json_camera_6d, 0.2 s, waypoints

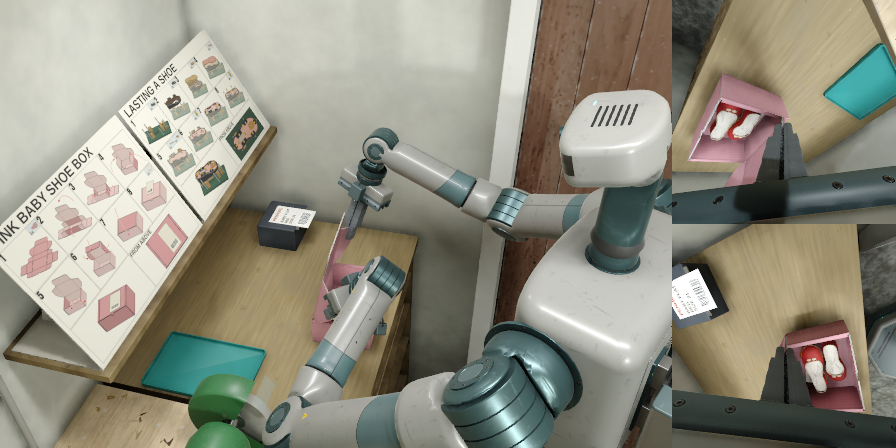R 32 23 1757, -28 79 55, 73 55 -41, 2. L -10 198 1566, -39 36 85, -85 22 -48, 2. Base. Camera 2159, -4 -78 -63
{"right": {"position": [0.032, 0.023, 1.757], "rotation": [0.621, -0.294, 0.726, 0.733, 0.545, -0.406], "gripper": 0.002}, "left": {"position": [-0.010, 0.198, 1.566], "rotation": [0.360, 0.907, -0.219, -0.847, 0.220, -0.484], "gripper": 0.002}, "base": [0.000, 0.000, 0.000]}

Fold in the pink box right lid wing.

{"right": {"position": [0.038, 0.029, 1.753], "rotation": [0.755, -0.172, 0.633, 0.583, 0.619, -0.527], "gripper": 0.000}, "left": {"position": [-0.001, 0.196, 1.573], "rotation": [0.476, 0.868, -0.140, -0.750, 0.317, -0.581], "gripper": 0.000}, "base": [0.000, 0.000, 0.000]}
